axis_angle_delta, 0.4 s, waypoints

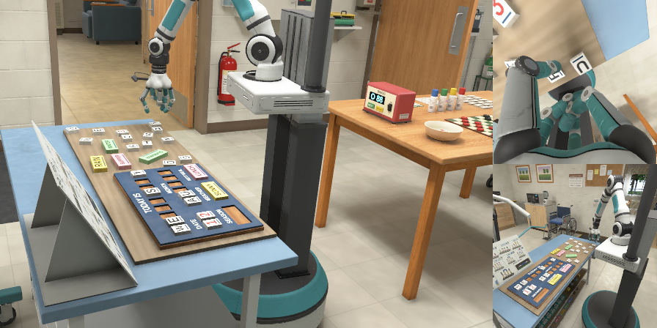R 400 -246 95, 0 1 -100, -98 -22 0, 51, tips 0 -47 147, -20 7 93, 15 21 147, -16 22 147, 13 4 122. Base. Camera 769 1759 684, -33 -87 -37, -94 33 7

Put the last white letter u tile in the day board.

position: 0.0 -1.1 0.0; rotation: -0.22 0.12 -0.97 2.0; thumb: 0.0 0.0 0.0; index: 0.0 0.0 0.0; middle: 0.0 0.0 0.0; ring: 0.0 0.0 0.0; little: 0.1 0.1 -0.1
base: 0.0 0.0 0.0
